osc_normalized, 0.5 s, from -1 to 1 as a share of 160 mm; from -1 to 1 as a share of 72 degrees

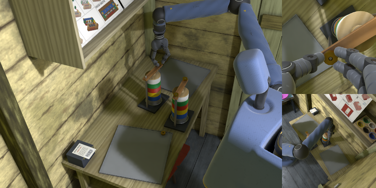R 843 -288 290, 0 -1 -100, 46 89 0, 17, tips 0 -20 176, 15 19 178, -15 19 178. Base. Camera -272 932 1432, 56 -52 -65, -71 -70 -5

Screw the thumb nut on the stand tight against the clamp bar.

[-0.006, 0.006, -0.001, 0.002, 0.000, -0.506, 0.97, 0.000, 0.000, 0.000, 0.000, 0.000, 0.000, 0.000, 0.000, 0.000, 0.000, 0.000, 0.000]
